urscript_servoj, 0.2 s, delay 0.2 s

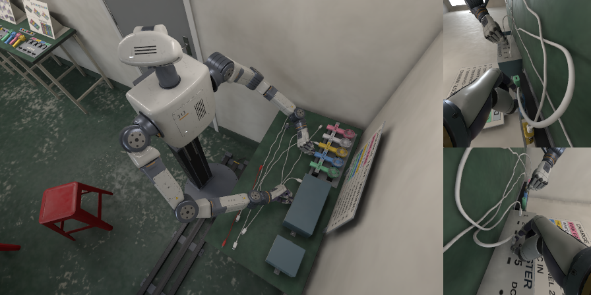R joints 41 11 -84 63 -50 -1 35, 567 120 54, 78 25 -57, -23 97 11, 2, tips 15 35 124, 16 59 125, 6 45 62, -10 43 56, -22 42 51. L joints -8 44 -9 72 -43 37 9, 503 423 52, 84 11 -53, -19 98 -11, 0, tips 14 -35 123, 16 -56 125, 7 -45 62, -10 -43 55, -22 -42 50. Torso joints 859. Base. Camera 647 -281 1214, -41 30 -86, 73 68 -11
servoj([0.7091, 0.1843, -1.4630, 1.1015, -0.8800, -0.0206, 0.6173]) # right
rq_move(249) # right
set_thumb([0.015, 0.035, 0.124]) # right
set_index([0.016, 0.059, 0.125]) # right
set_middle([0.006, 0.045, 0.062]) # right
set_ring([-0.010, 0.043, 0.056]) # right
set_little([-0.022, 0.042, 0.051]) # right
servoj([-0.1395, 0.7631, -0.1493, 1.2536, -0.7470, 0.6410, 0.1574]) # left
rq_move(254) # left
set_thumb([0.014, -0.035, 0.123]) # left
set_index([0.016, -0.056, 0.125]) # left
set_middle([0.007, -0.045, 0.062]) # left
set_ring([-0.010, -0.043, 0.055]) # left
set_little([-0.022, -0.042, 0.050]) # left
set_torso([0.859])
set_base([0.000, 0.000, 0.0000])

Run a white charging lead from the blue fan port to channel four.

servoj([0.6928, 0.1573, -1.4112, 1.0468, -0.9015, 0.0143, 0.5999]) # right
rq_move(255) # right
set_thumb([0.018, 0.066, 0.110]) # right
set_index([0.022, 0.028, 0.109]) # right
set_ring([-0.010, 0.044, 0.056]) # right
set_little([-0.021, 0.041, 0.051]) # right
servoj([-0.1011, 0.7512, -0.1664, 1.2151, -0.7538, 0.6474, 0.1553]) # left
rq_move(255) # left
set_thumb([0.020, -0.066, 0.109]) # left
set_index([0.022, -0.026, 0.109]) # left
set_ring([-0.010, -0.044, 0.055]) # left
set_little([-0.021, -0.042, 0.050]) # left
set_base([0.000, 0.000, 0.0001])
